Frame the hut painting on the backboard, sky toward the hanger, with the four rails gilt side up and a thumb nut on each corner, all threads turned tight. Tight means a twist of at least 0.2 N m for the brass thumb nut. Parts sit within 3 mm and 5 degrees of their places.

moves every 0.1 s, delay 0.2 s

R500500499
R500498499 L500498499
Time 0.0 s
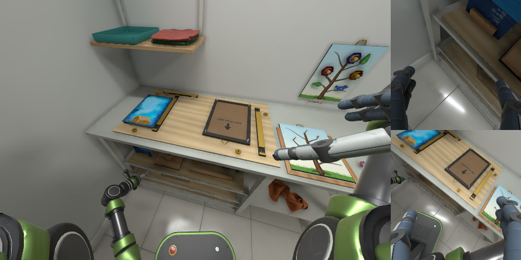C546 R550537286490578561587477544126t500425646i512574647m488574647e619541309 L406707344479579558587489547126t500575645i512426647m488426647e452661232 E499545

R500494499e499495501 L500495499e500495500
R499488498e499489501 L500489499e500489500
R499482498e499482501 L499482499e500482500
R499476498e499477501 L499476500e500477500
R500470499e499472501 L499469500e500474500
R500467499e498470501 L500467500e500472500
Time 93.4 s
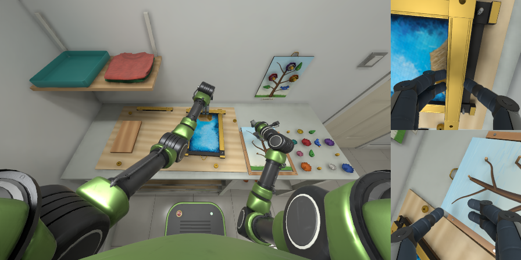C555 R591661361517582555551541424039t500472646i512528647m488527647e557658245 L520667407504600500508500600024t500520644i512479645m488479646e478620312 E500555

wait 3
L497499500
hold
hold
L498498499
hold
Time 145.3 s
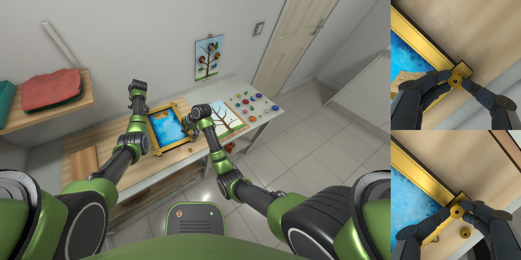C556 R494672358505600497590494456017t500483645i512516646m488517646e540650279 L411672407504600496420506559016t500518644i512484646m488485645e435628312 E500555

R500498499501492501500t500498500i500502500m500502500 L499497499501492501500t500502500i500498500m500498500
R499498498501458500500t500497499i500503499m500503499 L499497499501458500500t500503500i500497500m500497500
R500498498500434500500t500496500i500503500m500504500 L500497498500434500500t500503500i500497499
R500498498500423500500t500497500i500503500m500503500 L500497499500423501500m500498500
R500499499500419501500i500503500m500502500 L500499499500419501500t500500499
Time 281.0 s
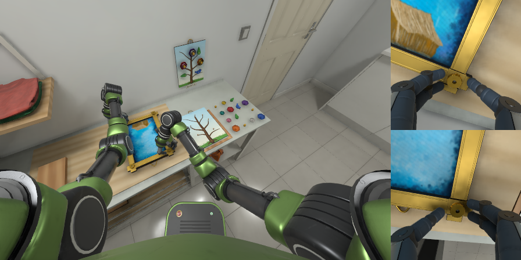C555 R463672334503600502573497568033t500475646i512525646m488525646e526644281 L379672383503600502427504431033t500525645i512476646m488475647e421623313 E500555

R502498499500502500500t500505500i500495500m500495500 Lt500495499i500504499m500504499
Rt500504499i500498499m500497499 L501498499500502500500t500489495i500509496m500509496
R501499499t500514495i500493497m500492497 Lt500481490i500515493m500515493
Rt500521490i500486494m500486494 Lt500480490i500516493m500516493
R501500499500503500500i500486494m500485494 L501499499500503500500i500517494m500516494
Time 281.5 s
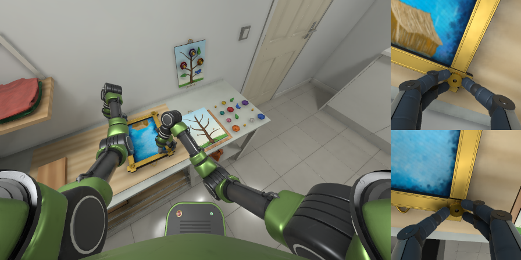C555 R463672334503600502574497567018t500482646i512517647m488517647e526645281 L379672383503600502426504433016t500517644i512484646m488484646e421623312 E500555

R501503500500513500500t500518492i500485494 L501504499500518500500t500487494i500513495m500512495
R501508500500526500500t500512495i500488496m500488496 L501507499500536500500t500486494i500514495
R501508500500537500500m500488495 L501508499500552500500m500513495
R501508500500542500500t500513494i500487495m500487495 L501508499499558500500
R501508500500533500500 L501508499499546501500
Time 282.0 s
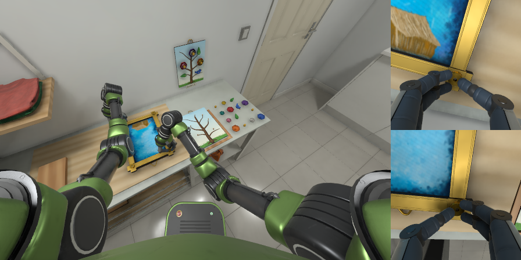C555 R463671335503600502584497555008t500489643i512515646m488514646e527646280 L379671384504600502414504450008t500511642i512486645m488487645e422627310 E500555

R501508500
hold
hold
hold
hold
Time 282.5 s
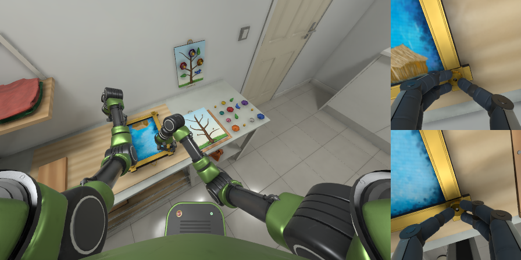C555 R462671336503600501597497524008t500489642i512515646m488514646e529648278 L378671384503600501400503494008t500512642i512486645m488487645e423632306 E500555

R501508500499515499500 L501508499499520499500
R501508500499529499500 L501508499499537499500
R501508500499541499500 L500508499499537500500
R501508500500544500500 L500507499500525500500
R501508500500534500500
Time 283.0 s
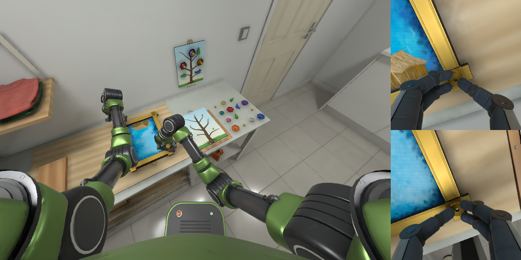C555 R462671336503600500600497508008t500489642i512515646m488514646e529649276 L378671385504600500401504515008t500512642i512486645m488487645e424635303 E500555

R501508500500521500500
hold
hold
hold
hold
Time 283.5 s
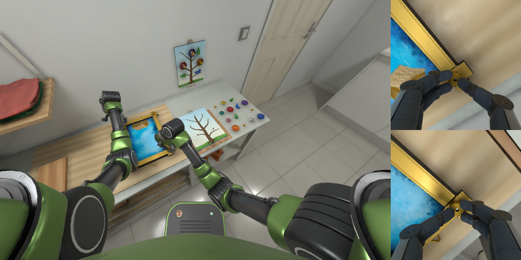C555 R462671336503600499596497473008t500489642i512515646m488514646e530650273 L378671385503600499405503530008t500511642i512486645m488487645e424636302 E500555

L501508499499520500500
L501508499499536500500
L501507499499537500500
hold
L500507499
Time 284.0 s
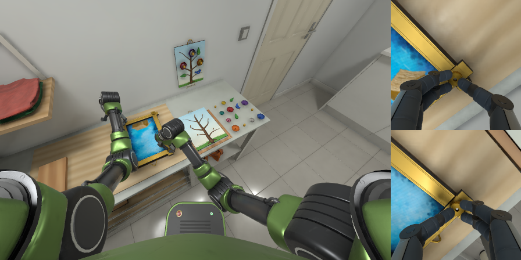C555 R462671336503600499596497473008t500489642i512515646m488514646e530650273 L378671385503600498413504549008t500511642i512486645m488487645e423637300 E500555

hold
L500507499500502500500
hold
hold
R501506500t500512495 L500506498
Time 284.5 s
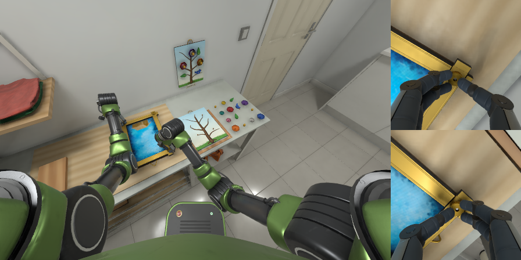C555 R462671336503600499596497473008t500489642i512515646m488514646e530650273 L378671385503600498421503561008t500511642i512486645m488487645e423638299 E500555

R500504501499502500500t500506497i500493497m500493497 L499504498499502500500t500492497i500509497m500507497
R500503501t500494501i500503500m500503500 L499503498t500505501i500498500m500496500
R500503501500503500500t500486503i500509501m500510501 L499502498t500514503i500490501m500489501
Rt500483503i500511501m500511501 L500502498500501500500t500516504i500489502m500487502
R501503500500497499500t500483504i500510501m500511501 L500502498500497500500t500517504i500489501
R501499498500480500500t500493501i500504500m500505500 L501498498500480500500t500507502i500495501m500496501
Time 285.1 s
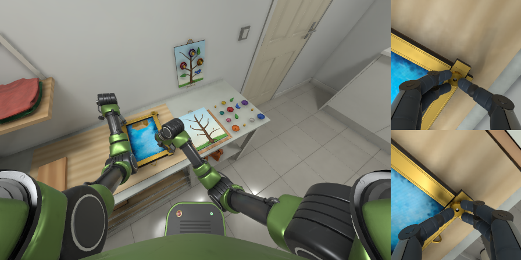C555 R462672336503600499596497471020t500482644i512520646m488520646e531650273 L379671384503600497422504562020t500518643i512481646m488481645e423638298 E500555

R502497497500461500500t500499500m500501500 L501496497500460500500t500501500i500499500
R502497498500446500500t500502500i500499500m500499500 L501496498500445500500t500498500
R501498499500439501500 L501498499500437500500
R500500499500436501500 L500498499500434501500
R500501498500439501500 L500499498500433501500
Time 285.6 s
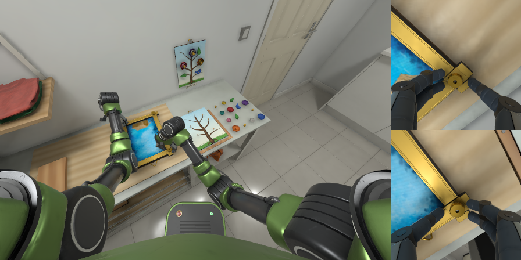C555 R463672335504600500599496509035t500473646i512525646m488526646e529648277 L379672383505600498404505528035t500527646i512474647m488475647e424635302 E500555

R500501498500454501500 L500499498500433501500
L501500498499436501500
L501500498499453501500
L500499498499472501500
R501499499 L500499498
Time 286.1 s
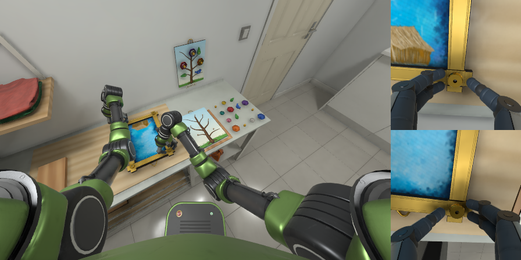C555 R463672335503600503574496567034t500474646i512525646m488526646e526644282 L379672383504600502417505444035t500526646i512474647m488475647e421624311 E500555

hold
hold
hold
R502499498t500505500i500496500m500496500 L501498499500501500500t500495500i500505500m500504500
R502498498500501500500t500512500i500489500m500488500 L502497499t500488500i500512500m500512500
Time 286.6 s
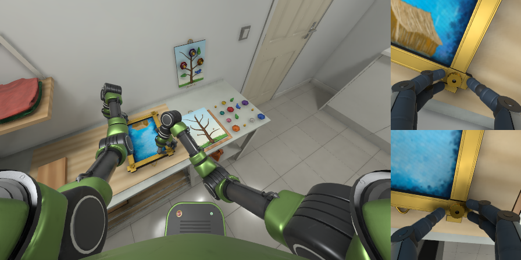C555 R463672335503600502573497568034t500474646i512525646m488526646e526644282 L379672383503600502428504431035t500526646i512474647m488475647e421623313 E500555

R502498498500502500500i500489500 L502497499500502500500t500494498i500505499m500505499
R502498498t500504499i500497500m500497500 L502498499500502500500t500497500i500503500m500502500
R502499499500502500500t500510495i500494497m500493497 Lt500497499i500503499m500502499
Rt500518491i500488495m500487494 Lt500488496i500510497m500510497
R501499499t500514494i500490496m500490496 Lt500480492i500515495m500516495
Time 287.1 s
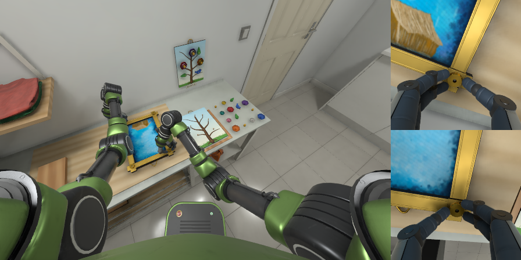C555 R463672334503600502574497567016t500483645i512516646m488517646e526645281 L379672383503600502426504433019t500518645i512482646m488482646e421623313 E500555

R501501499500502500500t500511496i500492498m500494498 L501500499500503501500t500484494i500513496m500512496
R501505499500513500500t500506498i500494498m500494498 L501504499500519500500t500491496i500508497m500508497
R501508500500526500500t500507497i500493497 L500508500500537500500t500492497i500508497m500508497
R501508500500537500500t500508497i500492497m500493497 L500508500500553500500m500509497
R501508500500542500500m500492497 L500508500500558500500t500491497i500509497
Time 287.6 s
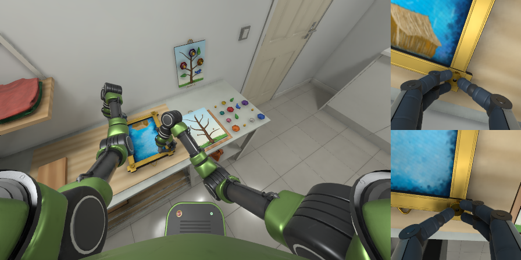C555 R463671335502600502581497559008t500489642i512515645m488515645e527645281 L379671383504600502417504444008t500511643i512486646m488486646e421625312 E500555

R501508500499533500500t500509497i500491497 L501508500500546501500t500490496i500510496m500510496
Rt500510496i500490496m500491497 Lt500489495m500511496
L501508499i500511496
Rt500511495i500489496m500490496 Lt500488495i500512496m500512496
hold
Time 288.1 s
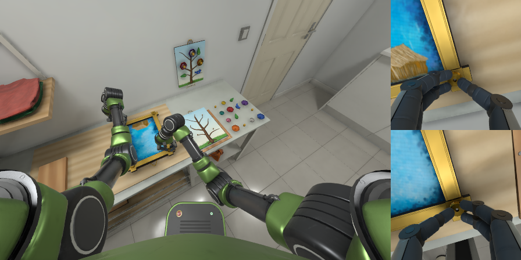C555 R462671336502600501597497525008t500489642i512515645m488515645e529648278 L378671384503600501400503493008t500511643i512486645m488486646e423632306 E500555

Rt500513494i500488495m500488495
R501508499500505499500 L501508499499504499500
R501508500499525499500t500514493i500487495m500487495 L501508499499515499500
R500508501499543499500 L501508499499526500500
R500508501499542499500 L501508499499525500500i500511496m500511496
R500508500500529500500
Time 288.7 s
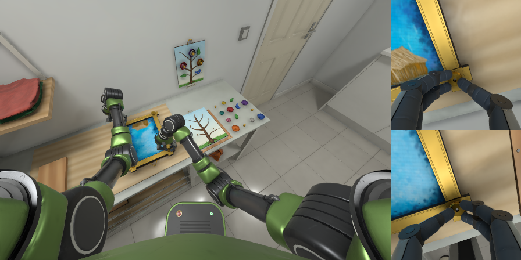C555 R462671336503600501599497514008t500489642i512515645m488515645e529649276 L378671384504600500400504500008t500511643i512486646m488486646e423633305 E500555

Lt500489495
hold
hold
hold
R501506498499502499500t500512495 L501507498
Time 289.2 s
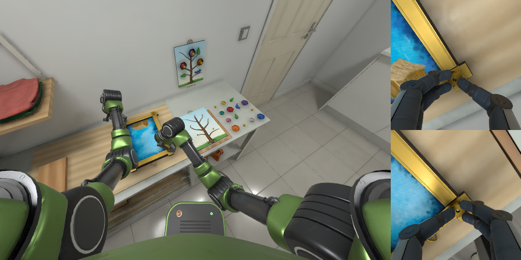C555 R462671336503600500599497483008t500490641i512514645m488517645e530650274 L378671384503600499402503518008t500511642i512485646m488486646e424635303 E500555

R501504498t500506498i500493497m500491497 L501506498
R501503499499503499500t500494502i500503500m500501500
R501502498t500485504i500510501m500508501
Rt500483505i500511502m500509502
R500503499500498500500t500481505i500510502m500508501
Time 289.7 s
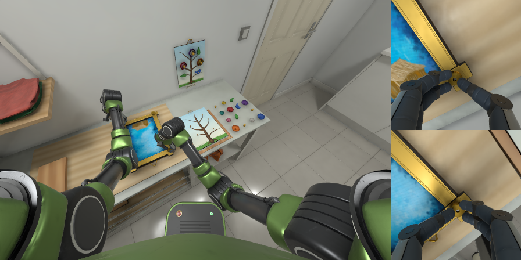C555 R462671336503600499598496481019t500484643i512519645m488520646e530650274 L378671384503600499402503518008t500511642i512485646m488486646e424635303 E500555

R500500499500483500500t500491502i500504501m500503501
R500498499500465500500t500498500m500501500
R501497499500451500500t500502500
R500498499500444500500
R500500499500442501500
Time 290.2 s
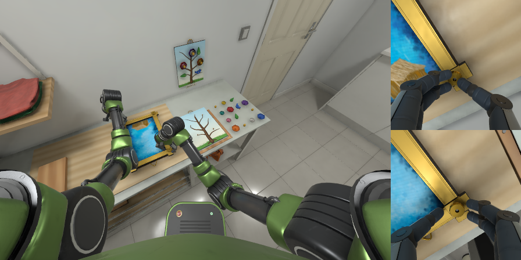C555 R463672335504600501599496515035t500473646i512525647m488525647e529649276 L378671384503600499402503518008t500511642i512485646m488486646e424635303 E500555

R500501499499444501500
R500501499499459501500
hold
hold
R501500499
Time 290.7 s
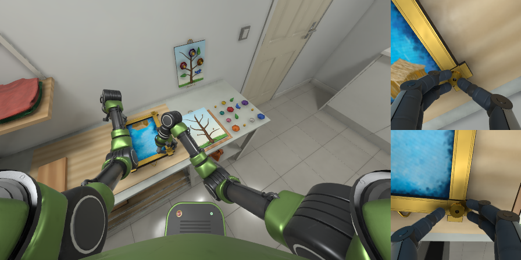C555 R463672335503600502575497566034t500474646i512525647m488525647e526644282 L378671384503600499402503518008t500511642i512485646m488486646e424635302 E500555

R501500499500499500500
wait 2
R500499499t500505500i500495500m500495500
R501498499500501500500t500512500i500488500m500488500
R501498500500502500500t500507498i500495499m500495499
Rt500503500i500497500m500497500
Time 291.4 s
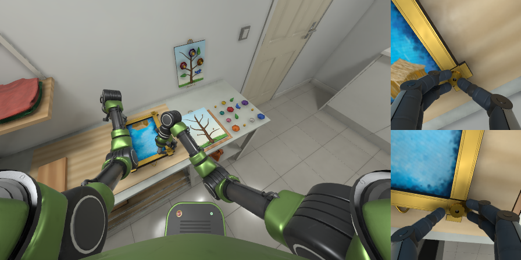C555 R463672335503600502573497568030t500476646i512523647m488523647e525644282 L378671384503600499402503518008t500511642i512485646m488486646e424635302 E500555

R500499500500502500500t500503499i500497499m500497499
Rt500512496i500490497m500490497
Rt500520491i500484494m500484494
R500500499500502500500t500523489i500483493m500482493
R501505500500512500500t500516493i500488495m500486495
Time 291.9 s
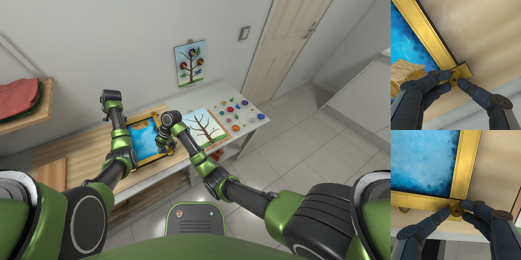C555 R463672335503600502575497566015t500484645i512516646m488516646e525644282 L378671384503600499402503518008t500511642i512485646m488486646e424635303 E500555

R501509500500523500500t500514494i500488495
R501510500500534500500i500487495m500486495
R501510500500538500500i500488495m500486495
R501510500500531500500t500513494m500486495
hold
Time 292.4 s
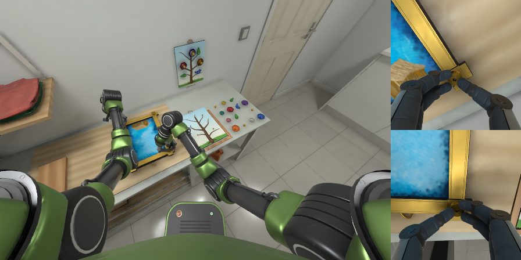C555 R462671335503600502588497548008t500489642i512513645m488515646e527646280 L378671384503600500402503518008t500511642i512485646m488486646e424635303 E500555

hold
R502510498499504499500
hold
hold
R502508497499502499500 L501505498500502499500
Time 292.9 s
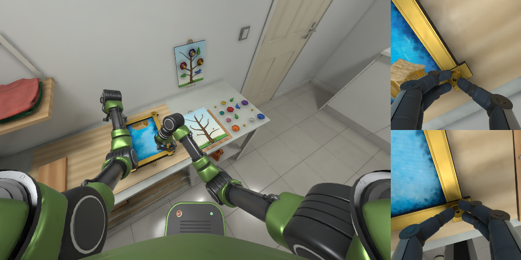C555 R462671336502600502596497529007t500490642i512512645m488516646e528647279 L378671384503600499402503518008t500511642i512485646m488486646e424635303 E500555

R502506497499503499500t500505498i500495498m500491497 L501505498500503499500t500495498i500506497m500505497
R502504498500504499500t500492502i500507500m500503499 L501504498499504499500t500508502i500495500m500494500
R502503498500505499500t500482504i500515502m500511501 L501503498499504500500t500517503i500488501m500487501
R502501498t500480504i500517502m500512501 L501501498499504500500t500520503i500487501m500485501
R501499498500504500500t500479504i500511501m500510501 L500498498500504500500t500522504m500490501
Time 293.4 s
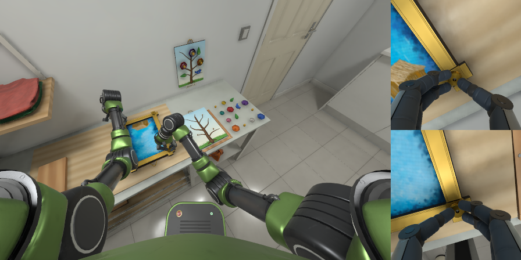C555 R462671336503600501597497526014t500487642i512517645m488519645e529647278 L379671384504600499402504521014t500513642i512481646m488482646e424635302 E500555

R502489499t500492501m500504500 L500488496501503500500t500509501
R506482500502504502500t500499500i500501500 L502479491504502502500t500501500i500499500
R520476507508509508500t500502500 L506472475510502505500
R535474514514515513500 L510468458517502509500t500498500
R549472521518521516500 L514465441523503512500
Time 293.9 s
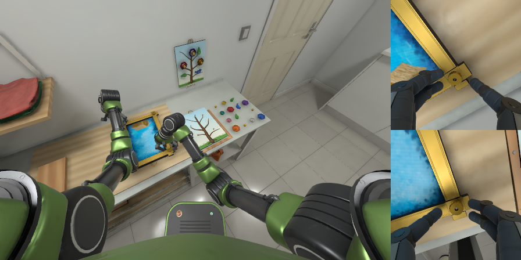C556 R466667336500600505598499518041t500470646i512528647m488528646e530648276 L379666380501600504403500525041t500530645i512472646m488472647e425637299 E500555

R559469525518525516500t500501500 L516462431527503515500t500499500
R563468528518528516500 L517461426529503517500
R565468529518529516500 L517462426528502518500
R564470529519529516500 L514467436524501516500
R562471528520528516500 L511474450519501513500
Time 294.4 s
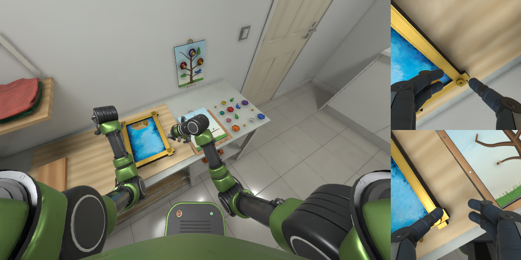C555 R484656346485595528598518490040t500471646i512528647m488528646e544655266 L384654358484592536406474524040t500530645i512472646m488472647e437655268 E500555

R553476523518523514500 L507483468512500508500
R540481518514518510500
R525488511509511506500 L502496493
R513494506505506503500
hold
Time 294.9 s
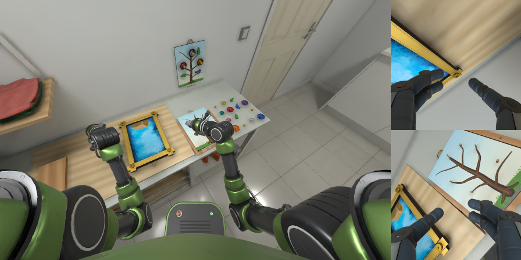C555 R503647356481583552587539469040t500471646i512528647m488528646e552658256 L386646346474582551410460519040t500529645i512472646m488472647e444658250 E500555

hold
hold
hold
hold
hold
hold
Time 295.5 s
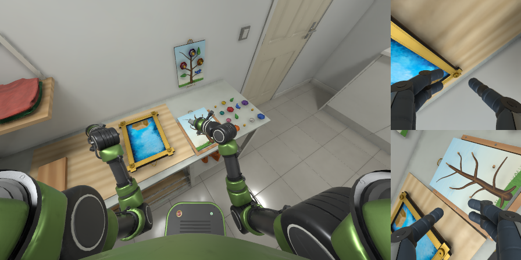C555 R505647357482582554586540467040t500471646i512528647m488528646e553658254 L386646346474582551410460519040t500529645i512472646m488472647e444658250 E500555

L500501500
hold
hold
hold
hold
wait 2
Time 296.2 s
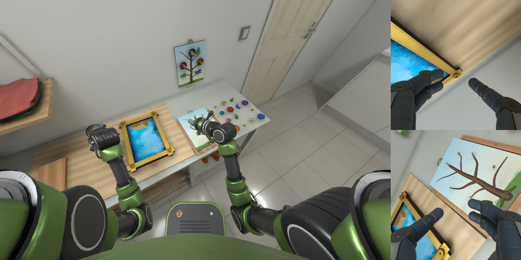C555 R505647357482582554586540468040t500471646i512528647m488528646e553658254 L386647346474582551410460519040t500529645i512472646m488472647e444658250 E500555

hold
hold
hold
hold
hold
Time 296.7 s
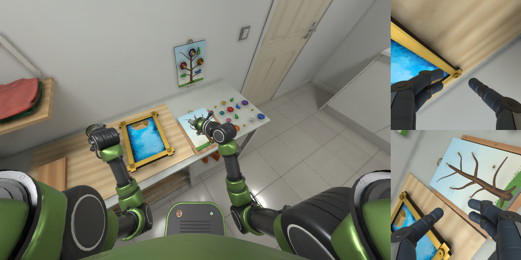C555 R505647357482582554586540468040t500471646i512528647m488528646e553658254 L386647346474582551410460519040t500529645i512472646m488472647e444658250 E500555

done
